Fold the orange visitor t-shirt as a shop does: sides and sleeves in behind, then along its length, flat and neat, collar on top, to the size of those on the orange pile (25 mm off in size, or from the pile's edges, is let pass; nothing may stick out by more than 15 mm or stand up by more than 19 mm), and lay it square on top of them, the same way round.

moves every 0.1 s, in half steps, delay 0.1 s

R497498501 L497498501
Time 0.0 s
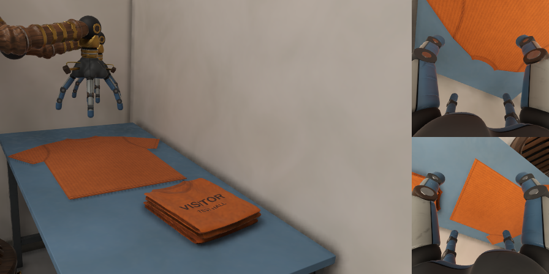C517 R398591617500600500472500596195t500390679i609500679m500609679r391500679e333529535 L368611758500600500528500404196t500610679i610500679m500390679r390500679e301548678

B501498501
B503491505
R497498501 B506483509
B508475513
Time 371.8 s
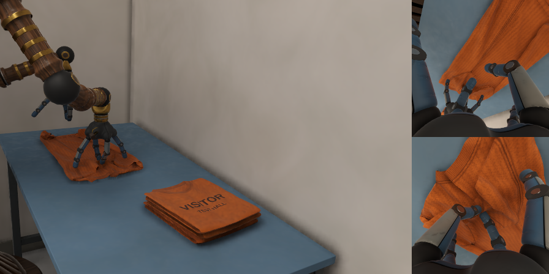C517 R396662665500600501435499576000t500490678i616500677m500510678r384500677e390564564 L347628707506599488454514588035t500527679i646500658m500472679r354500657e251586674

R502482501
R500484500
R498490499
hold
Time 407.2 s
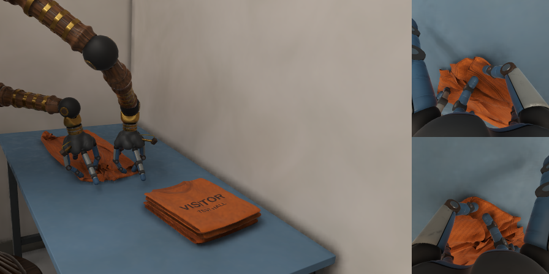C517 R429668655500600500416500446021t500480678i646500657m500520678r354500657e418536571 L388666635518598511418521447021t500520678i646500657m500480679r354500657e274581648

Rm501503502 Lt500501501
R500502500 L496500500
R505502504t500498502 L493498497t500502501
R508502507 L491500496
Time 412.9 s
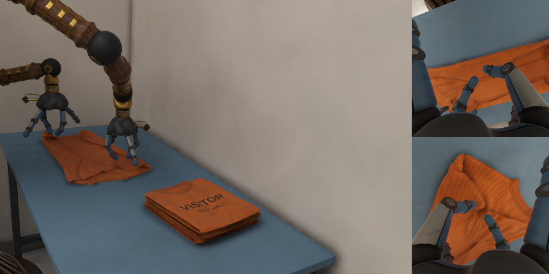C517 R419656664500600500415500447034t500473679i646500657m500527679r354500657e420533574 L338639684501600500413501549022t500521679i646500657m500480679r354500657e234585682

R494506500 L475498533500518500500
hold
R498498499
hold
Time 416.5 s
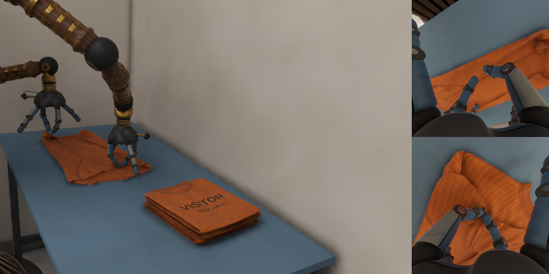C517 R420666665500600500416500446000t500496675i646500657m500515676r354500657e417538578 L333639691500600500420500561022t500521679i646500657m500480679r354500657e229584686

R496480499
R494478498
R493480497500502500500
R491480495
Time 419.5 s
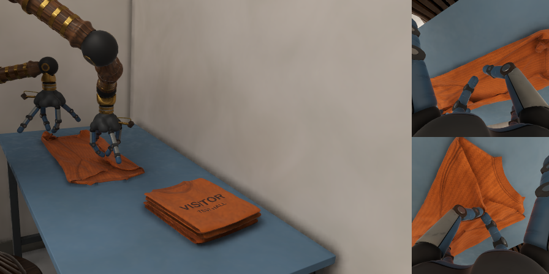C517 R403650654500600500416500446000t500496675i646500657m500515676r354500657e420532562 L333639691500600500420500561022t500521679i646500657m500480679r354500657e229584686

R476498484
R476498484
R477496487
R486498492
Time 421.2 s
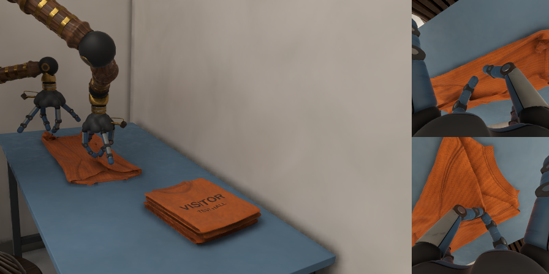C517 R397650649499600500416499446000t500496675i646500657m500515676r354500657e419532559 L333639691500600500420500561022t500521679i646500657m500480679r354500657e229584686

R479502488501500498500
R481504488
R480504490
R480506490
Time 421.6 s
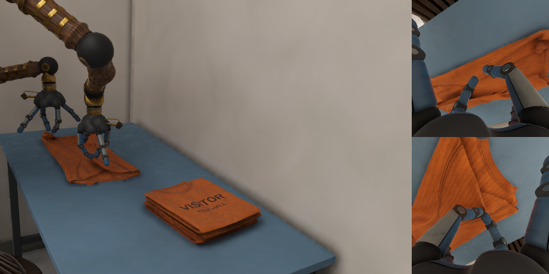C517 R393651647500600500416500446000t500496675i646500657m500515676r354500657e418533557 L333639691500600500420500561022t500521679i646500657m500480679r354500657e229584686

R482506491
R482508491
R482510491
R482510491
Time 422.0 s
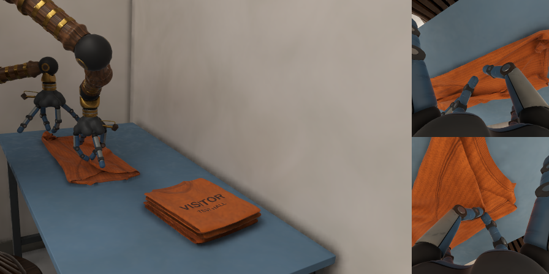C517 R390653645500600500416500446000t500496675i646500657m500515676r354500657e417535556 L333639691500600500420500561022t500521679i646500657m500480679r354500657e229584686

R484512492
R486512492
R489508494
hold
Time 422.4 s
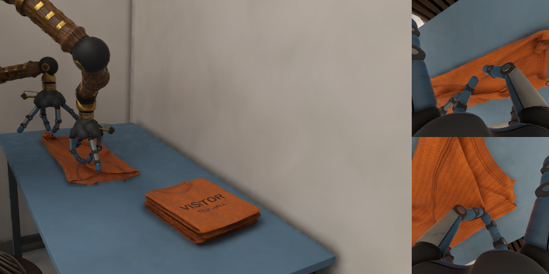C517 R387656643500600500416500446000t500496675i646500657m500515676r354500657e415536556 L333639691500600500420500561022t500521679i646500657m500480679r354500657e229584686

hold
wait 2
R489500502
R478504502500502500500
R475506503
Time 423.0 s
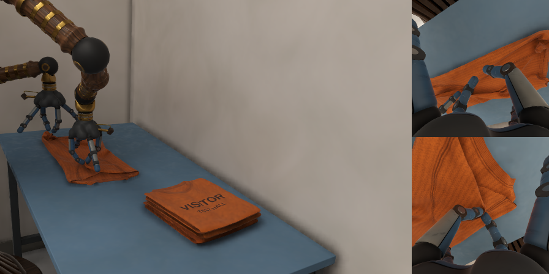C517 R385656643500600500416500446000t500496675i646500657m500515676r354500657e415537556 L333639691500600500420500561022t500521679i646500657m500480679r354500657e229584686

R477508504
R480510503
R484510503
R484512503
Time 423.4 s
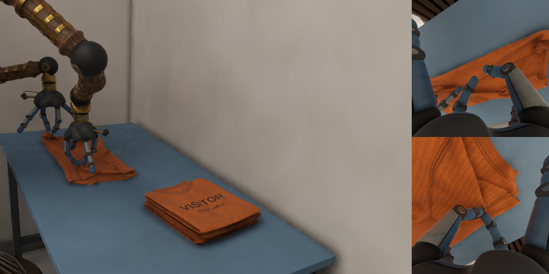C517 R381659644500600500416500447000t500496675i646500657m500515676r354500657e413540557 L333639691500600500420500561022t500521679i646500657m500480679r354500657e229584686

R484514503
R486516503
R489516502
R493510502
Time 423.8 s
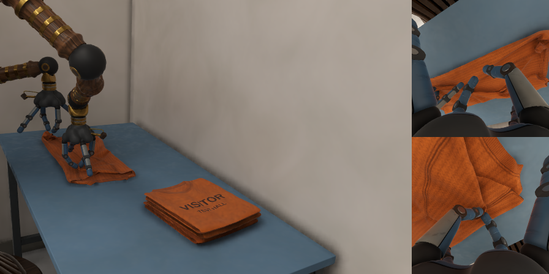C517 R378662644500600500416500446000t500496675i646500657m500515676r354500657e412542559 L333639691500600500420500561022t500521679i646500657m500480679r354500657e229584686

hold
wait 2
Rt500488502m500508503
hold
Rt500485504
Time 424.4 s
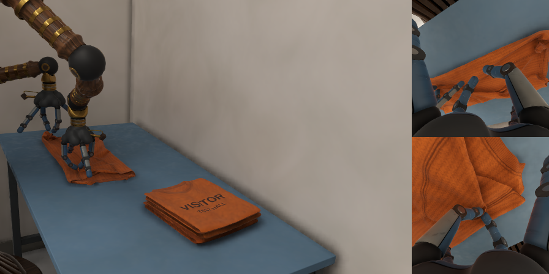C517 R378663645500600500416500446001t500494675i646500657m500515676r354500657e411543559 L333639691500600500420500561022t500521679i646500657m500480679r354500657e229584686

Rt500490503
hold
hold
hold
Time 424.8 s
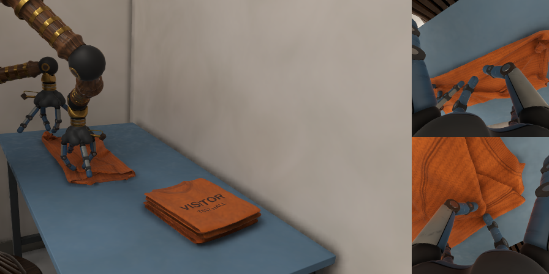C517 R378663645500600500416500446025t500478679i646500657m500522679r354500657e411543559 L333639691500600500420500561022t500521679i646500657m500480679r354500657e229584686

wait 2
R498486499 L496500516500490500500
R498474499 L497500531500480500500
R498472499 L497498535500478500500e508502497
R497474501 L498498533500478500500e510502497
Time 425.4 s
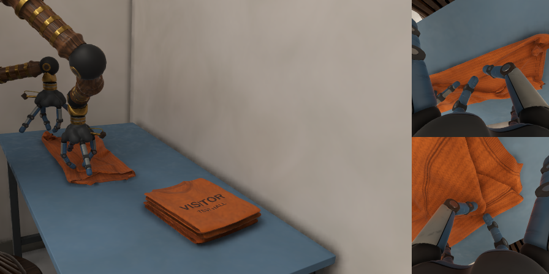C517 R378661645500600500416500446025t500478679i646500657m500522679r354500657e412542559 L333639695500600500416500554022t500521679i646500657m500480679r354500657e230585685

R498476499 L498500533500478500500
R498478499 L497500535500478500500
R502482505 L497500535502478501500
R505484508 L498500533502478501500
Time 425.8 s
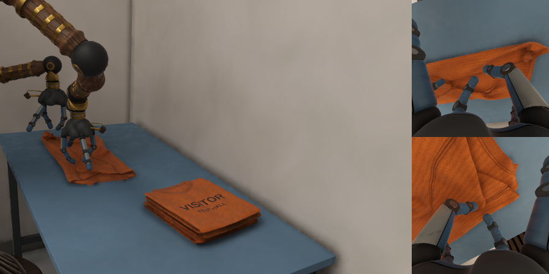C517 R378655645500600500416500446025t500478679i646500657m500522679r354500657e414540558 L333639703500600499408500539022t500521679i646500657m500480679r354500657e231585684

R510486514 L499500532501478498500
R516486521 L498498533501478498500
R520486527498498499500e506498519 L500498534500478500500
R523486530e505498521 L501500532502478501500
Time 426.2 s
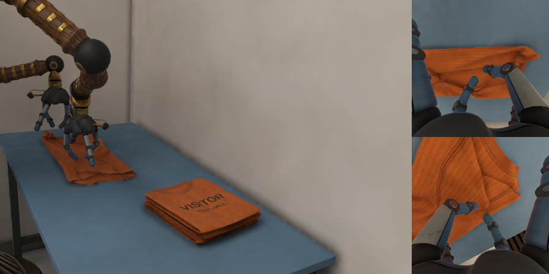C517 R381652648500600500416500446025t500478679i646500657m500522679r354500657e415538560 L333639710500600500403500522022t500521679i646500657m500480679r354500657e234585682

R525490531 L500502534502478501500
R526490533 L501500532500478500500
R526492533 L501500532500478500500
R524494533 L500500534503478499500
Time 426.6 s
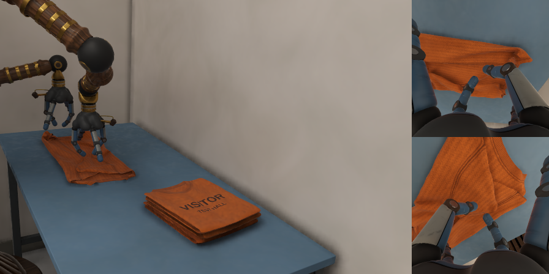C517 R387650655500600499416500446025t500478679i646500657m500522679r354500657e417537565 L334639718500600499400500505022t500521679i646500657m500480679r354500657e238586679

R523496530 L501502532503478499500
R522498527 L501504532500478500500
R522498527 L502504533500478500500
R520500527 L502506533502478501500
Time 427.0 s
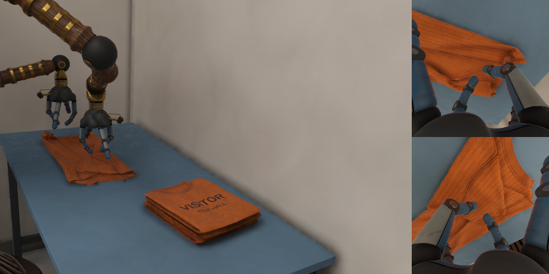C517 R393649662500600499416500446025t500478679i646500657m500522679r354500657e418536571 L334640725500600499401500487022t500521679i646500657m500480679r354500657e244586677

R519502529 L501506532503478499500
R520504527 L502506533503478499500
R520506527 L502508533500478500500
R520506527 L502508533500478500500
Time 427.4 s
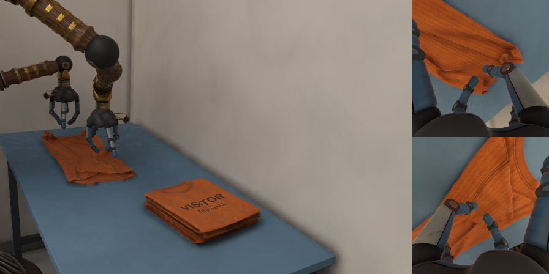C517 R398650668500600499416500446025t500478679i646500657m500522679r354500657e418536576 L335642733500600500404500470022t500521679i646500657m500480679r354500657e250586674

R519508529 L503510531503478499500
R519510529 L503510531503478499500
R517512528 L503510531502478501500
R518510526 L504508529502480501500
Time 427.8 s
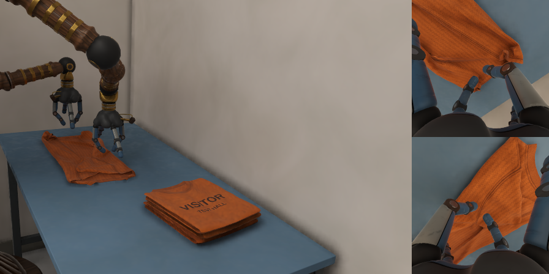C517 R403653675500600499416499446025t500478679i646500657m500522679r354500657e417537584 L337645741500600500412500452022t500521679i646500657m500480679r354500657e260585672

R511506515 L502504518500488500500
hold
hold
R496496499 L496498499503500499500
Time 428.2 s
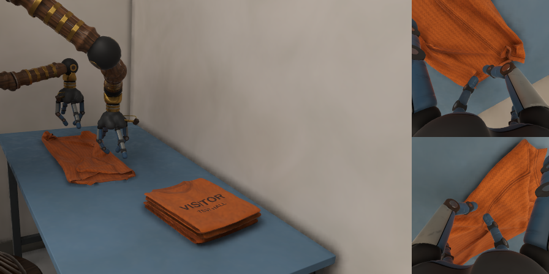C517 R405655678500600499416499446025t500478679i646500657m500522679r354500657e417537586 L337646745500600499416499446022t500521679i646500657m500480679r354500657e264585672

hold
hold
hold
hold
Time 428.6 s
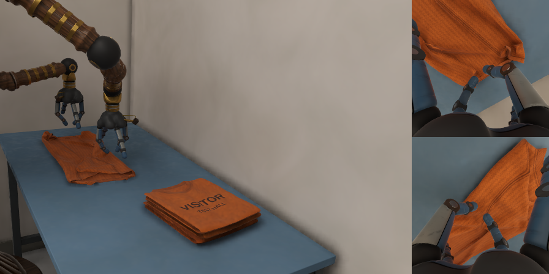C517 R405654678500600499416500446025t500478679i646500657m500522679r354500657e417537586 L337646745500600500416500446022t500521679i646500657m500480679r354500657e263585672

R498506499504500501500t500503499i499500501m500496499r501500500 L524508511496500499500e560488489
R500512500507500505500t500506497i496500504m500491496r503500502 L549516523493500495500e600478489
R503516499509502505500t500502499i500500501m500497498r500500499 L557520524493500495500
R503516499509502504500t500499501i501500499m500502501r498500499 L551520524495500496500
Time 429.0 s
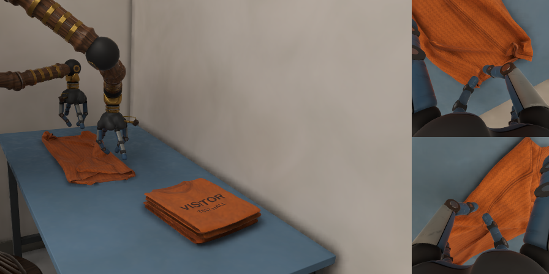C517 R406656678498600503416500446016t500482677i644500659m500517677r356500659e416539583 L344648748502600496416500446022t500521679i646500657m500480679r354500657e278581671

R498514499506500502500 L542520520495500496500
R498512499504500501500 L530520518497500497500
R496512499504500501500i503500497 L520520514
R496514499 L514520509501500498500
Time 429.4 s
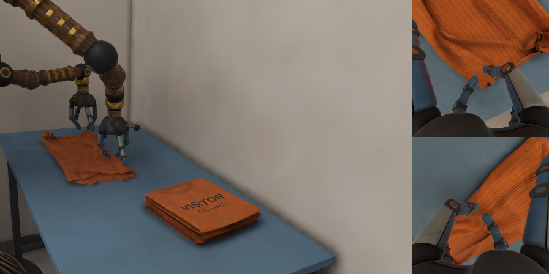C517 R406660679496600507416500446021t500480679i643500660m500520678r354500657e415541582 L353653752504600492416499446022t500521679i646500657m500480679r354500657e287578674

R498514499 L511520506
R498512499 L509520505
R497510501 L507522505
R497510501 L505522504
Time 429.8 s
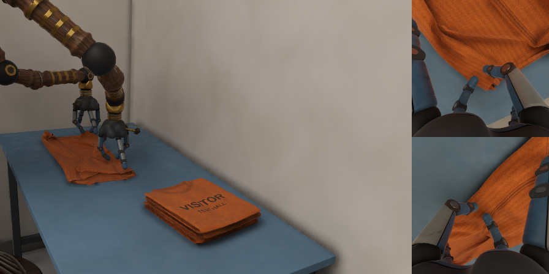C517 R406663678495600508416500446021t500480679i644500660m500520679r354500657e414542582 L356658754504600492416499446022t500521679i646500657m500480679r354500657e291576676

R498510499 L501522503
R498510499 L499520502
L497510501
hold
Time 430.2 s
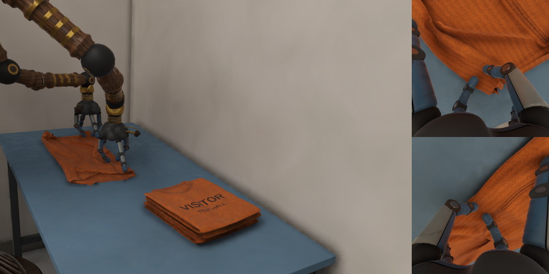C517 R406666678495600508416500446021t500480679i644500660m500520679r354500657e413544582 L357663754504600492416499446022t500521679i646500657m500480679r354500657e292575677

hold
L496500499
hold
hold
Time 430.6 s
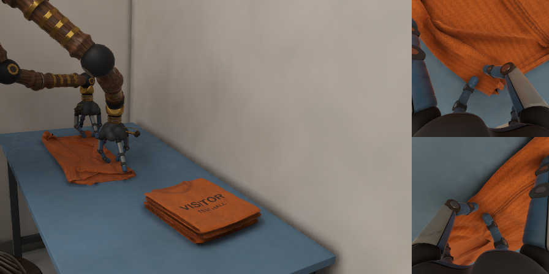C517 R406666678496600508416500446021t500480679i644500660m500520679r354500657e413544582 L357664754504600492416500446022t500521679i646500657m500480679r354500657e292575677

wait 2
R496500499
R496504500
R497504501
R497504501
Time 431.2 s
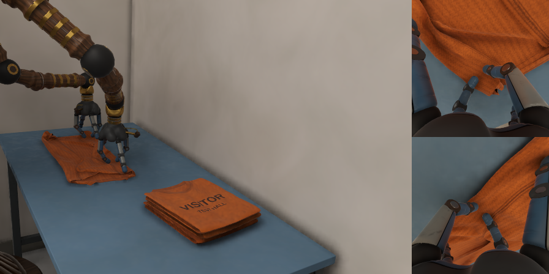C517 R406667678496600508416500446021t500480679i644500660m500520679r354500657e413544583 L357664754504600492416500446022t500521679i646500657m500480679r354500657e292575677

R497506501
R496506500t500499500
R496506499m500501501 L498500499
Rt500498501m500502501
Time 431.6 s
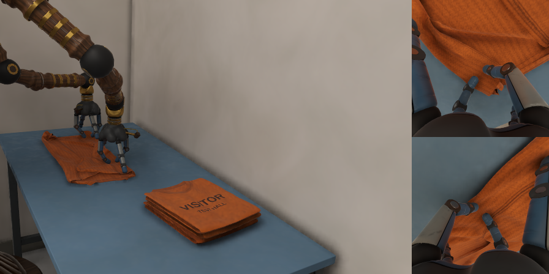C517 R406667679496600508416500446020t500480678i644500660m500519678r354500657e412544583 L357664754505600492416500446022t500521679i646500657m500480679r354500657e292575677

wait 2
Rm500503502
hold
Rt500498502
Rm500503502
Rm500504502
Rt500497501 L498502499
L497506501
R496504499 L497508501
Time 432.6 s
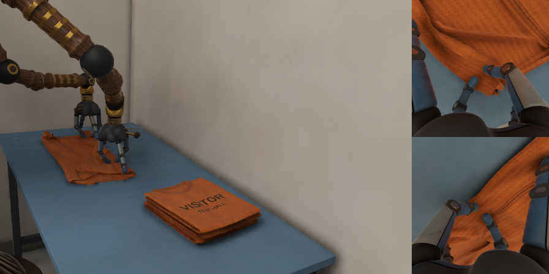C517 R406667679496600508416501446020t500480679i644500660m500520678r354500657e412544583 L357664754504600492416500446022t500521679i646500657m500480679r354500657e292575677

Rt500497502 L496508500
Rt500497502m500504503
hold
Rt500496502m500505503 L498496499
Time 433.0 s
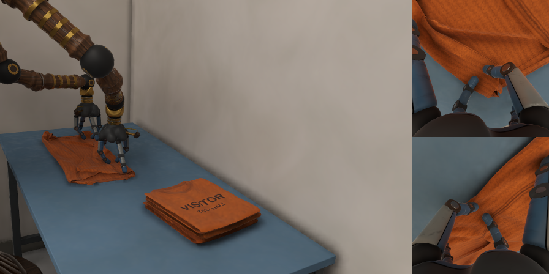C517 R406667679496600508416500446020t500480679i644500660m500520679r354500657e412544583 L357666755504600492416500446022t500521679i646500657m500480679r354500657e292575678

R497506501 L498498499
Rt500496501
hold
R496504499m499506502
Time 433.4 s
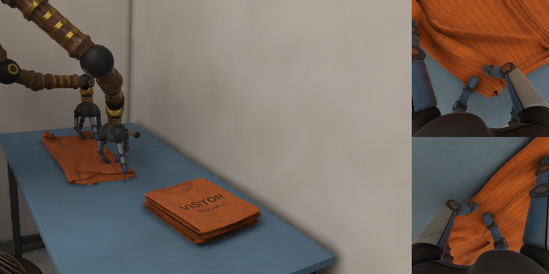C517 R406667679496600508416500446021t500479679i644500660m500520679r354500657e412544583 L357666754505600492416500446022t500521679i646500657m500480679r354500657e292575678

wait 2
R496506499
L495500502
R496504499t500498502 L491500507501500498500
L490500509
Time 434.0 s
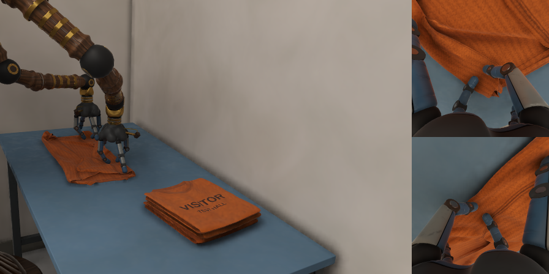C517 R406667679496600508416500446022t500479679i644500660m500520678r354500657e412544583 L357666755505600492416500446022t500521679i646500657m500480679r354500657e292575678

L489500511
L490500509
L488500508
Rt500497501 L488500508
